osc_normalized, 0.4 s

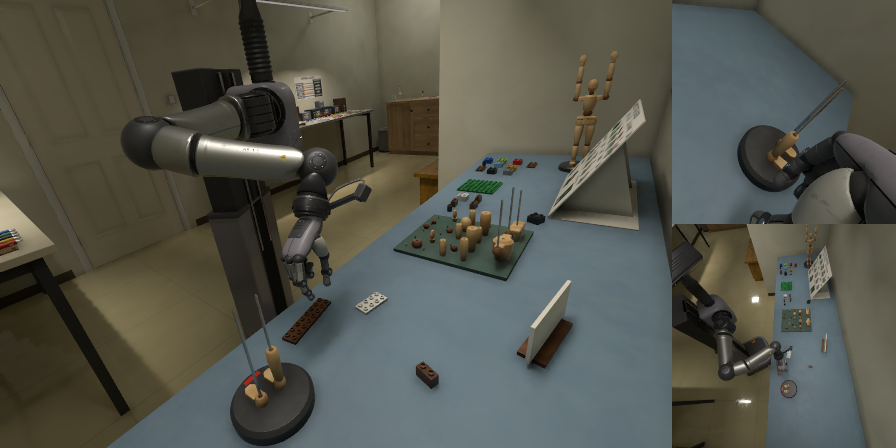R 288 -511 845, 21 -8 -97, -47 -88 -2, 15, tips 13 20 104, 13 59 106, 6 36 62, -8 34 55. Base. Camera 432 -922 1143, -22 89 -40, 98 19 -12

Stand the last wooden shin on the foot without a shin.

[0.435, 0.409, 0.046, 0.002, 0.040, 0.444, 0.62, 0.000, 0.000, 0.000, 0.000, 0.000, 0.000, 0.000, 0.000, 0.000, 0.000, 0.000, 0.000, 0.000, 0.000, 0.000]
